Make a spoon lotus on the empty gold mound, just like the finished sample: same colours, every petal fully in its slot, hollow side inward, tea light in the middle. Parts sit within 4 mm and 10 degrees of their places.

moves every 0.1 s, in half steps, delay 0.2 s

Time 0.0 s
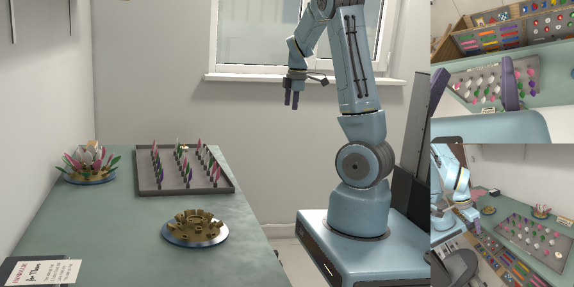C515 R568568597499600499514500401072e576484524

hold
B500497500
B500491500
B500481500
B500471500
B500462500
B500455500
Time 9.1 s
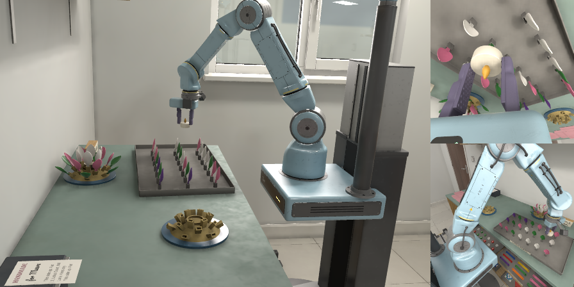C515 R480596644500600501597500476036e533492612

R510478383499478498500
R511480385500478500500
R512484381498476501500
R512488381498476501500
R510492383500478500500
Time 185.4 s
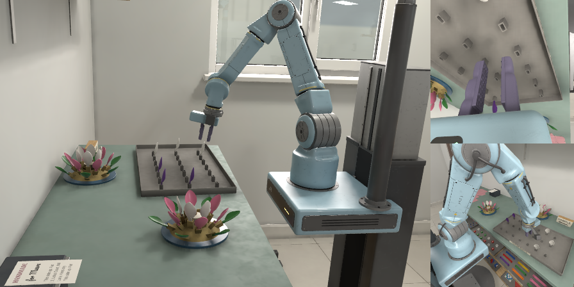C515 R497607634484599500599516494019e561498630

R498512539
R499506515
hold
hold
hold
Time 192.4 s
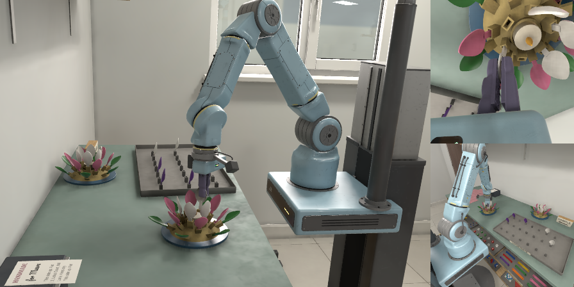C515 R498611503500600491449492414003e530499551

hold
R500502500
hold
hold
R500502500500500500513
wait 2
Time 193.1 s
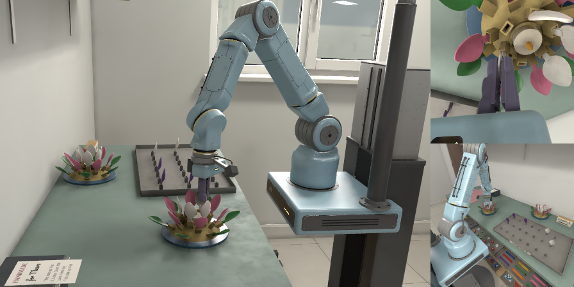C515 R498613503500600491449492414003e529499550

hold
R497494499
R497484497
R497468497
R498452501
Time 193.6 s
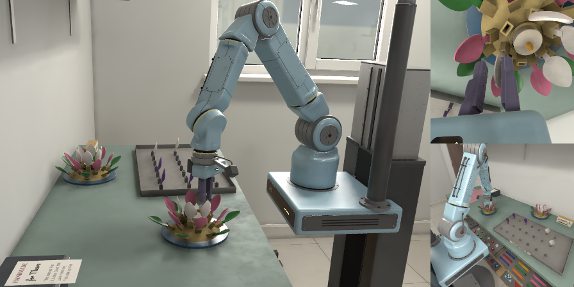C515 R498613503500600491449492414019e529499550

R497452511
R494464527500502500500
R488480554500504500500
R483490583502510499500
R480496605503516501500
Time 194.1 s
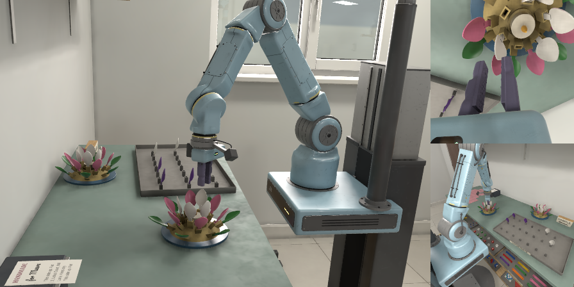C515 R497602507500600491448492415019e535494557

R475500617501522502500
R473500624501526502500e513488559
R475502624503528501500e509492554
R475504624503528501500e507494548
R475504624503528503500e507496546
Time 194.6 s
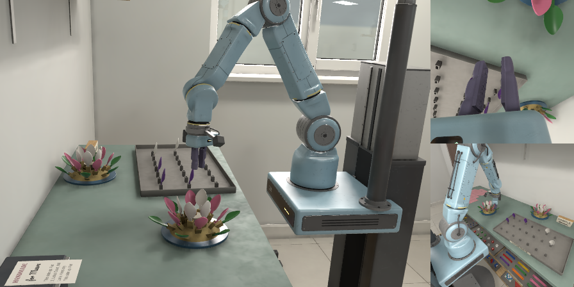C515 R490601537497600492433492426019e539490572

R475504624501528504500e504498545
R475504624501528504500e500502544
R475506624501528502500e496506546
R474506626501528502500e493508549
R475506624501528504500e491510549
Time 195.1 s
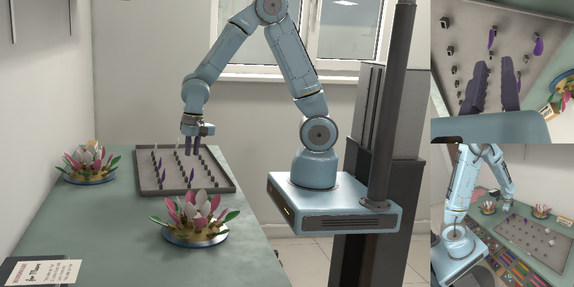C515 R484602567493600494418491444019e540490582

R474506622501528504500e491514549
R476506621501528504500e489518552
R475508624501528504500
R475508624499528504500
R475508624499528504500
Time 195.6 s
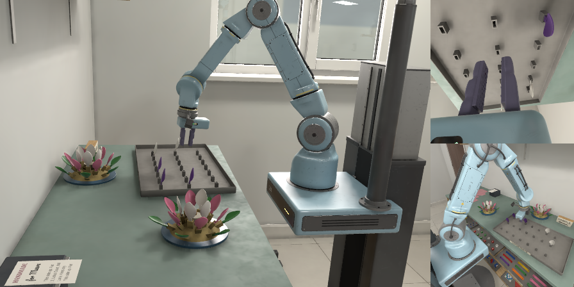C515 R477604601489599497406489467019e537493596

R478508625499528504500
R477508623499528504500
R477510617499524503500
R478512612499518503500
R480512588501510502500
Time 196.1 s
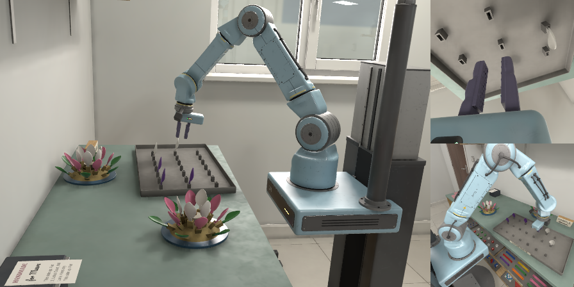C515 R470606635485599499401485493019e533501611

R486514561501506502500
R492512532
hold
R501500502
hold
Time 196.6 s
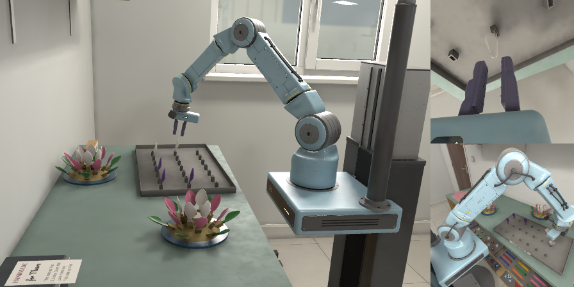C515 R465610656484599500401484503019e529510622

hold
R500514500e498506507
R500528500502500499500e493512511
R500532500
R497528499
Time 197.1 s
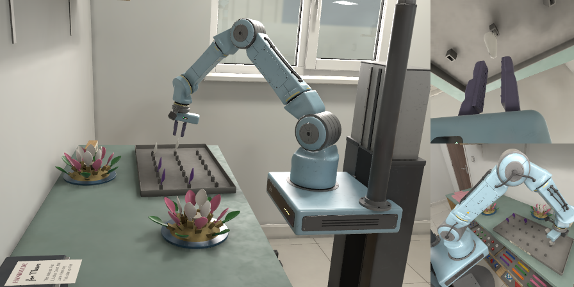C515 R466613656484599500401484503019e529511624

R498526501
R498522501
R500514500
R502510499
hold
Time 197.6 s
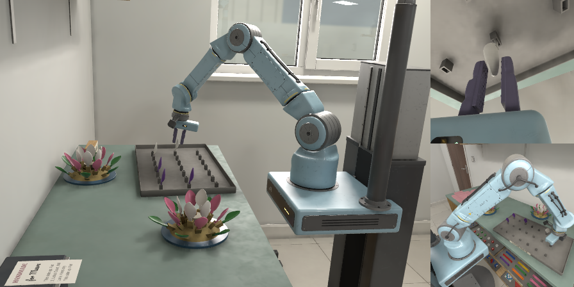C515 R465619656484599501401484503019e526514625

R500502500
R500500500500500500481
hold
hold
hold
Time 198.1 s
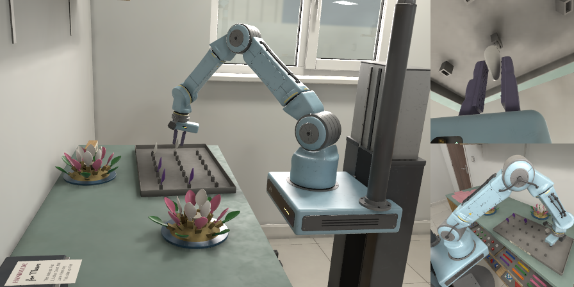C515 R465619656484599501401484503016e526514625

hold
hold
hold
R500496500
R500492500
R500478500
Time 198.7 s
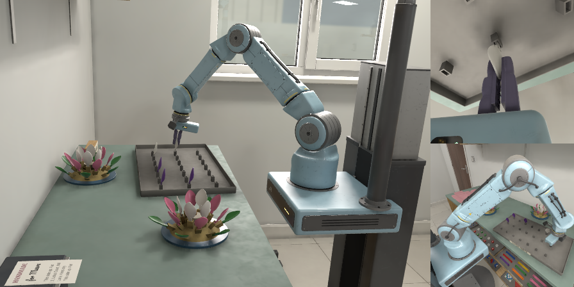C515 R466619656484599501401484503003e526514625

R500466500
R500466500
R500476500
R500488500
hold
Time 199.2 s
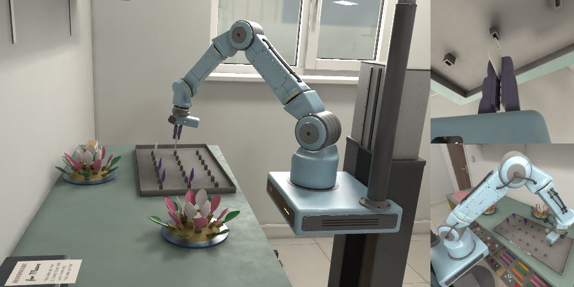C515 R466613656484599501401484503003e528511624

hold
hold
R506488492500498500500
R514474479502496499500
R528466451502486499500
